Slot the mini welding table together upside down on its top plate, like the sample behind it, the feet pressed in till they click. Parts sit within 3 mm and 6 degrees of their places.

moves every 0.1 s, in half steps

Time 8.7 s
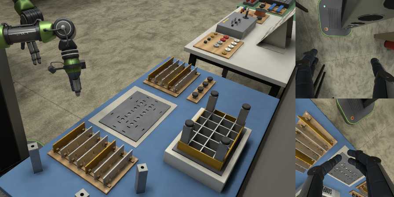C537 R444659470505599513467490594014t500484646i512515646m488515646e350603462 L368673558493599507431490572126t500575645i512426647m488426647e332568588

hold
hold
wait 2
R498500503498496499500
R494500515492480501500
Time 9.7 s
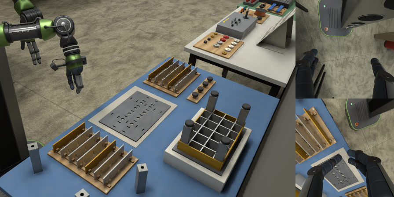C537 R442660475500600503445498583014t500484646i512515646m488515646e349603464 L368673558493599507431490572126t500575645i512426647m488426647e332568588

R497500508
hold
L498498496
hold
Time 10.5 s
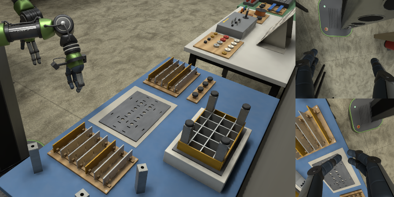C537 R442660476500600500440500580014t500484646i512515646m488515646e349603465 L368673558493599507431490572126t500575645i512426647m488426647e331568586

R498532499e502532501 L498532499e491534489
R498550499e502548501 L498550499e494552491
R498558499e500556500 L498560499e500558497
R498556499e500556500 L500558500e501558498
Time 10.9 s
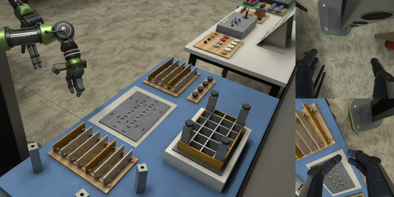C537 R442665476500600500440500580014t500484646i512515646m488515646e349609465 L368679558493599507431490572126t500575645i512426647m488426647e330575584

R498544499e500550500 L500544500e500548500
hold
R498510499
hold
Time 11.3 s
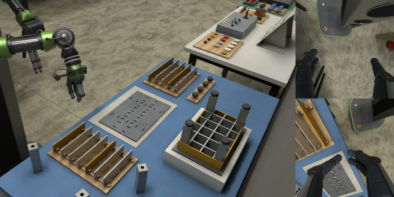C537 R442672476500600500440500580014t500484646i512515646m488515646e348616465 L368685558493599507431490572126t500575645i512426647m488426647e331581586

L498502499
hold
hold
hold
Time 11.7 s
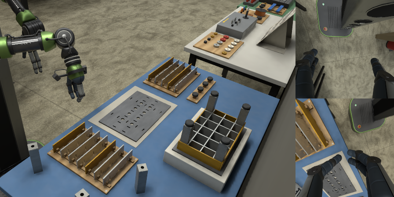C537 R442672476500600500440500580014t500484646i512515646m488515646e348616465 L368686558493599507431490572126t500575645i512426647m488426647e331581586

B501503501
B504509504
B507517509
B510525513
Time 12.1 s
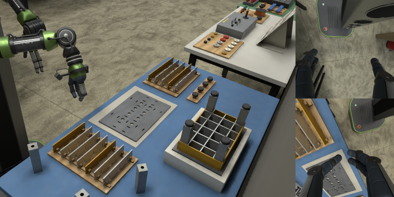C537 R444672478501600500439500579014t500484646i512515646m488515646e352616466 L370685559493599507430490571126t500575645i512426647m488426647e333581587

B513534517
R508502503499500502500 B517541520
R505502503 B519548524
B521553527
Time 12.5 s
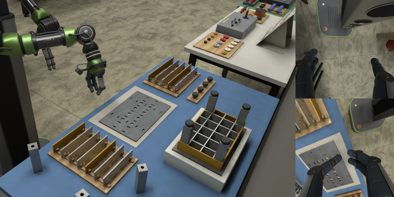C537 R462672492500600500435500576014t500484646i512515646m488515646e371616475 L383685569492599507426490567126t500575645i512426647m488426647e345581594

B522558529
B524562531
B524565532
B525566533
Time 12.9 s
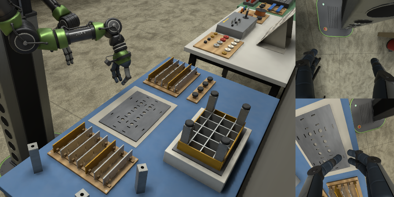C537 R487672515500600500429500570014t500484646i512515646m488515646e397616490 L402685585492599506421490560126t500575645i512426647m488426647e361581607

B525566533
B525566533
B524564532
B524561530
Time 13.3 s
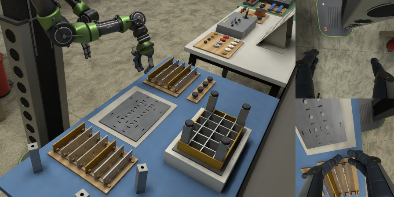C537 R512672543500600500422500563014t500484646i512515646m488515646e425616509 L420686604491599505415490552126t500575645i512426647m488426647e378581622

B522556528
B520551526
B518546523
B516539519
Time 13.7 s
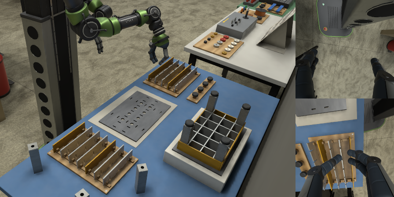C537 R530672567500600500418500557014t500484646i512515646m488515646e445616526 L434686620491599504412490546126t500575645i512426647m488426647e390581635

B513532516
B509523512
B506515508
B503507503
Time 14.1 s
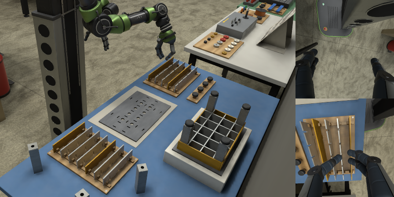C537 R538672579500600500416500554014t500484646i512515646m488515646e455616534 L440686629490599504410490543126t500575645i512426647m488426647e395581641

hold
hold
hold
hold
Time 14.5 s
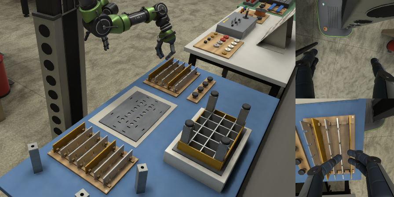C537 R538672578500600500416500554014t500484646i512515646m488515646e455616535 L440685628491599504410490542126t500575645i512426647m488426647e396581642

hold
hold
hold
hold
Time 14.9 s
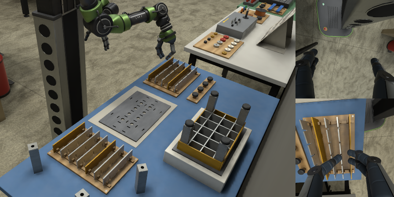C537 R538672579500600500416500554014t500484646i512515646m488515646e455616535 L440686629491599504410490543126t500575645i512426647m488426647e396581642

hold
hold
hold
hold
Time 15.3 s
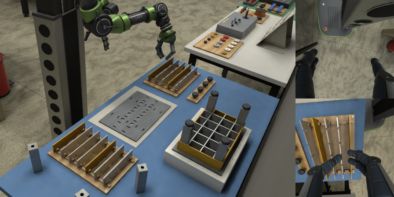C537 R538672579500600500416500554014t500484646i512515646m488515646e455616535 L440686629491599504410490543126t500575645i512426647m488426647e396581642

hold
hold
R514518505500502500500
R531538512500504500500
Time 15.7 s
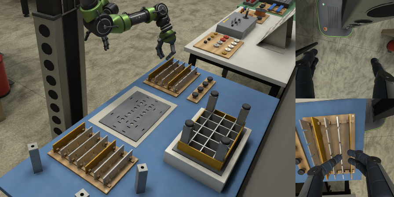C537 R539673579500600500416500554014t500484646i512515646m488515646e456615535 L440686629491599504410490543126t500575645i512426647m488426647e396581642

R542558517
R542566517501504498500
R531570512
R517566504501502498500
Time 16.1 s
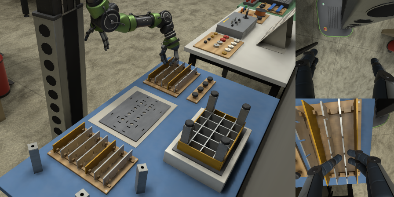C537 R546684582500600500417500556014t500484646i512515646m488515646e463611540 L440686629491599504410490543126t500575645i512426647m488426647e396581642

R506558499
R501544498
R498530499
hold
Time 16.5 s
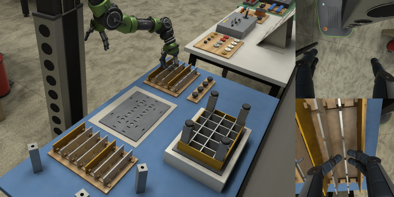C537 R546691582500600500417500556014t500484646i512515646m488515646e466610542 L440686629491599504410490543126t500575645i512426647m488426647e396581642

hold
hold
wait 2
Rt500505500i500496500m500496500
hold
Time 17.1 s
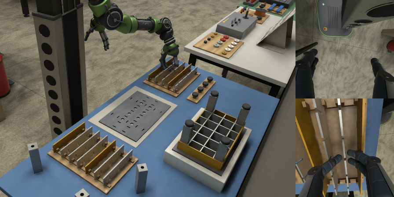C537 R546692582500600500417500556010t500486646i512513646m488513646e466610542 L440686629491599504410490543126t500575645i512426647m488426647e396581642

Rt500505500i500496500m500496500
Rt500505500i500496500m500496500
Rt500505500i500496500m500496500
Rt500505500i500496500m500496500
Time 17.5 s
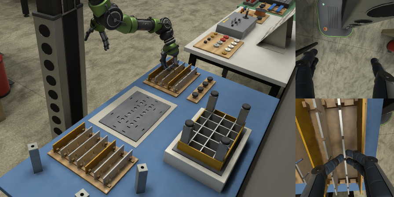C537 R546692582500600500417500556001t500491646i512509647m488509647e466610542 L440686629491599504410490543126t500575645i512426647m488426647e396581642

Rt500502499i500499500m500499500
Rt500511494i500492496m500492496
Rt500520488i500484492m500484492
Rt500526483i500479489m500479489
hold
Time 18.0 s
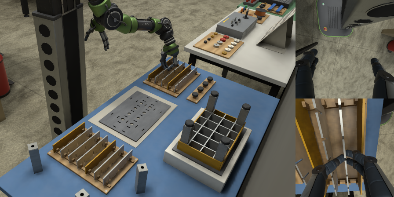C537 R546692582500600500417500556000t500494644i512508646m488508646e466610542 L440686629491599504410490543126t500575645i512426647m488426647e396581642

Rt500524485i500479489m500479489
hold
R500496497
R500478497
R500450497
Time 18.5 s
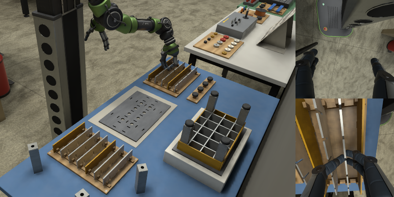C537 R546691582500600500417500556000t500494644i512508646m488508646e465610542 L440686629491599504410490543126t500575645i512426647m488426647e396581642

R497424493
R494408484
R484420457502500501500
R475446421
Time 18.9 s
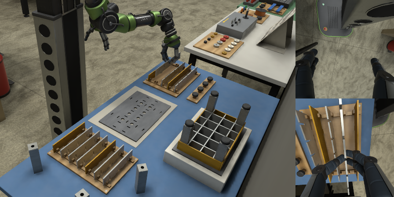C537 R545678579500600500417500556000t500494644i512508646m488508646e462613539 L440686629491599504410490543126t500575645i512426647m488426647e396581642

R463476389502500504500
R459492371
R455498366502500504500
R455498366
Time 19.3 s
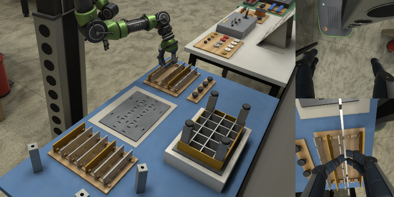C537 R539676559498600502417498556000t500494644i512508646m488508646e451619527 L440686629491599504410490543126t500575645i512426647m488426647e396581642

R455498366500500503500
R455498366500500503500
R455498366502498504500
R455498366
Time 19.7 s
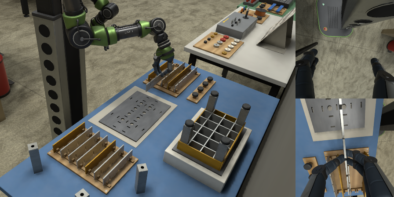C537 R532676537497600503417495555000t500494644i512508646m488508646e439622518 L440686629491599504410490543126t500575645i512426647m488426647e396581642

R457498367502498504500
R457498367
R457500367500500503500t500523487
R457500367500500503500
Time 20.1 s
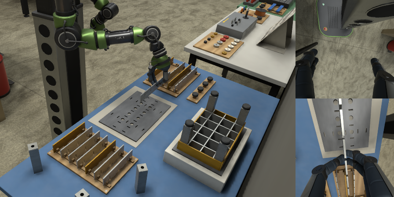C537 R525676516495600504417493555000t500494644i512508646m488508646e428622514 L440686629491599504410490543126t500575645i512426647m488426647e396581642

R455498366500500503500
R457498367500500503500
R459506374500500503500
R465522390
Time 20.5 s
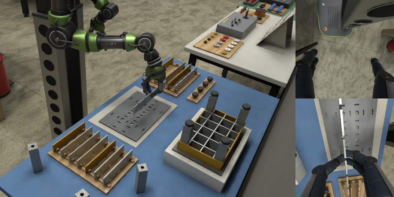C537 R518677495493600506417491555000t500494644i512508646m488508646e422622514 L440686629491599504410490543126t500575645i512426647m488426647e396581642

R473542417
R483558451499500502500
R492564480
R499560494
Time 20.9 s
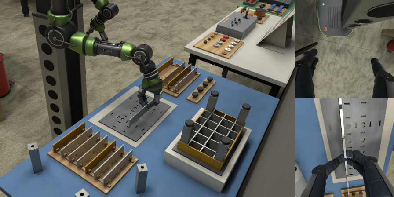C537 R515686486492600506417490555000t500494644i512508646m488508646e422622515 L440685629491599504410490543126t500575645i512426647m488426647e396581642

R500546500
hold
R499510502
hold
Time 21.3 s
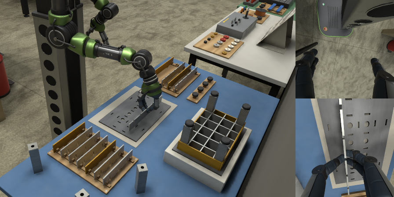C537 R515691486492600505417491555000t500494644i512508646m488508646e422622515 L440686629491599504410490543126t500575645i512426647m488426647e396581642

hold
hold
R500498500
Ri500478488m500478488
hold
R503498500
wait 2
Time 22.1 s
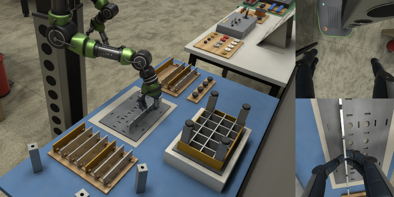C537 R515691486492600505417491555000t500494644i512508646m488508646e422622515 L440686629491599504410490543126t500575645i512426647m488426647e396581642

hold
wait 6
R496504502500498500500
R493508503
R493510503
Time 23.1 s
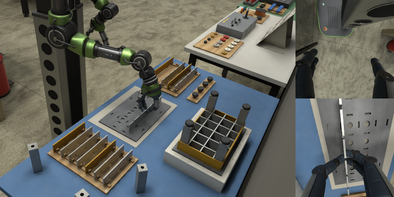C537 R515692487492600505416491554000t500494644i512508646m488508646e422622515 L440686629491599504410490543126t500575645i512426647m488426647e396581642

R496508502
R500504500t500522487
R504502498
R505500496
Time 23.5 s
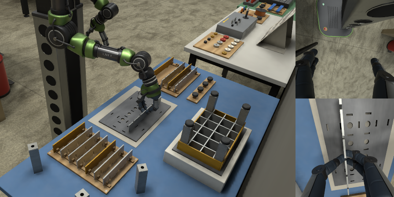C537 R515693487492600505416491554000t500494644i512508646m488508646e422622515 L440686629491599504410490543126t500575645i512426647m488426647e396581642

R508500496
R509500494
R509500494
R504498498
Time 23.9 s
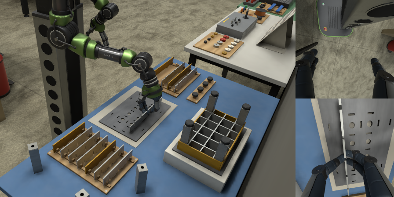C537 R516693486492600505416490554000t500494644i512508646m488508646e423622515 L440686629491599504410490543126t500575645i512426647m488426647e396581642

R500498500
R496500502
R495502504
hold
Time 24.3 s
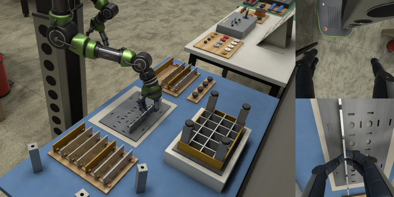C537 R516693486492600505416491554000t500494644i512508646m488508646e423622515 L440686629491599504410490543126t500575645i512426647m488426647e396581642

hold
hold
hold
R500502500t500511495i500488495m500489495
R500504500t500499500i500499500m500499500
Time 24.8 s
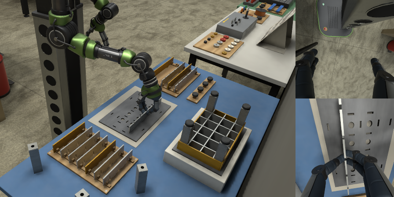C537 R515694486492600505416491554000t500493645i512508646m488508646e423622515 L440686629491599504410490543126t500575645i512426647m488426647e396581642

Rt500499500i500501500m500501500
R499500502t500498500i500503500m500503500
R499492502t500497500i500504500m500504500
R499478502t500494500i500505500m500505500
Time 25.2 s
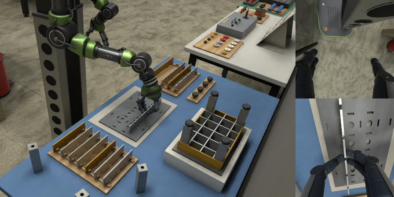C537 R515693487492600505416491554005t500490645i512512646m488511646e423622515 L440686629491599504410490543126t500575645i512426647m488426647e396581642

R502450501t500494500
R503428510
R517428542498500499500
R532444579
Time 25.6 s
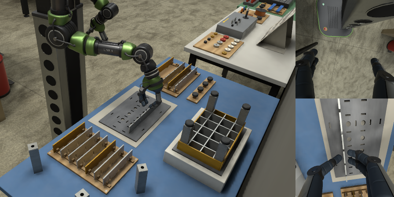C537 R517683490493600505416492554013t500484645i512515646m488515646e422622515 L440686629491599504410490543126t500575645i512426647m488426647e396581642

R548468612498500499500
R557486628500500497500
R558496634500500497500
R559498635498500496500
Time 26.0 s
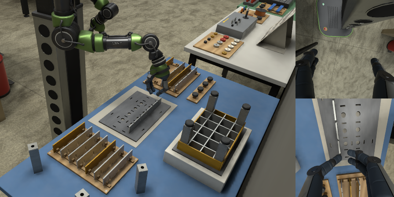C537 R525681510494600503416493554014t500484645i512515646m488515646e427622514 L440686629491599504410490543126t500575645i512426647m488426647e396581642

R558500636498502496500
R558500636
R558500636500502497500
R558498636500500497500
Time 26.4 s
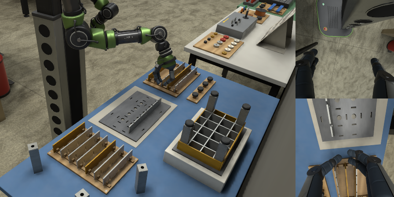C537 R535681531496600502417496555014t500484645i512515646m488515646e438622516 L440686629491599504410490543126t500575645i512426647m488426647e396581642

R558498636500500497500
R556498635501500496500
R556498635499502494500
R556498635
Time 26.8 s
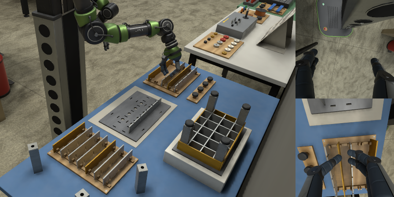C537 R544681553498600501417498555014t500484645i512515646m488515646e451619524 L440686629491599504410490543126t500575645i512426647m488426647e396581642

R556500635
R554504631500500497500
R543524606500500497500
R530546575
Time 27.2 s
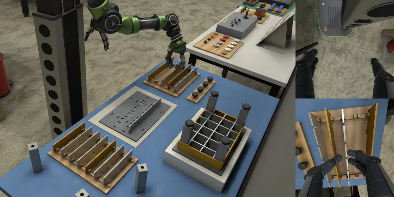C537 R553683573499600500417500556014t500484645i512515646m488515646e465611537 L440686629491599504410490543126t500575645i512426647m488426647e396581642

R516558540
R506556516
R500538503501500498500
hold
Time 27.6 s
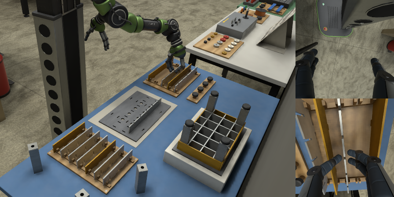C537 R554691577500600500417500556014t500484645i512515646m488515646e471607542 L440686629491599504410490543126t500575645i512426647m488426647e396581642

hold
hold
hold
Rt500504500i500495500m500496500
hold
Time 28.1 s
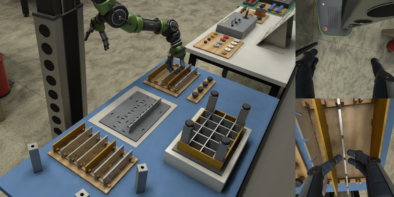C537 R554692577500600500417500556010t500486645i512513647m488513646e472607542 L440686629491599504410490543126t500575645i512426647m488426647e396581642

Rm500496500
Rt500504500i500495500m500495500
Ri500495500
Rt500504500i500495500m500495500
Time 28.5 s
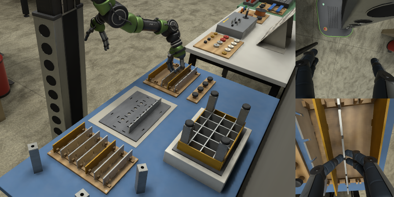C537 R554692577500600500417500556002t500489645i512509647m488509647e472607542 L440686629491599504410490543126t500575645i512426647m488426647e396581642

Rt500499500i500499500m500495500
Rt500509496i500493497m500493497
Rt500519489i500485492m500486492
Rt500527484i500479489m500481489
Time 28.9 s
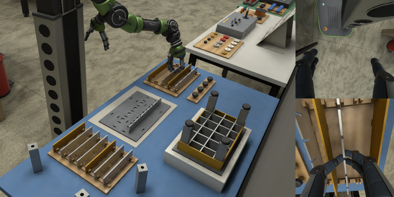C537 R554692577500600500417500556000t500491644i512507646m488507646e472607542 L440686629491599504410490543126t500575645i512426647m488426647e396581642

Rt500525485i500480489
Ri500480489m500481490
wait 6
R501480498
R501450498
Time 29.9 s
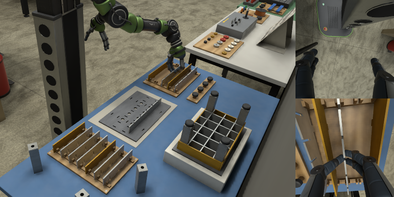C537 R554691577500600500417500556000t500492644i512507646m488507646e472607542 L440686629491599504410490543126t500575645i512426647m488426647e396581642

R494422491
R486410478
R467424450
R450450418500500503500
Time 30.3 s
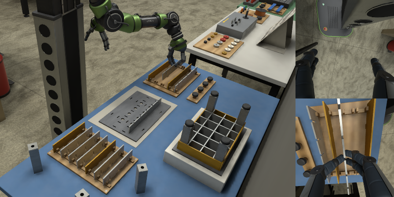C537 R553679574500600500417500556000t500492644i512507646m488507646e466611538 L440686629491599504410490543126t500575645i512426647m488426647e396581642

R433476390502500504500
R426490377
R425496371502498504500t500523487m500480489
R423498370502498504500
